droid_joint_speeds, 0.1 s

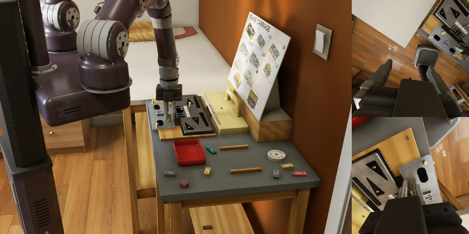R joints -38 59 21 82 0 18 163, 391 66 44, 0 0 -100, -82 58 0, 15. L joints 32 12 19 116 0 33 -32, 334 361 279, 0 0 -100, 0 -100 0, 94. Torso joints 815. Base. Camera -260 -1066 688, 46 77 -45, 85 -52 -1

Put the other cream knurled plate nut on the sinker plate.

[0.00, 0.00, 0.00, 0.00, 0.00, 0.00, 0.00, 0.90, 0.00, 0.00, 0.00, 0.00, 0.00, 0.00, 0.00, 0.00, 0.000, 0.000, 0.000, 0.00]
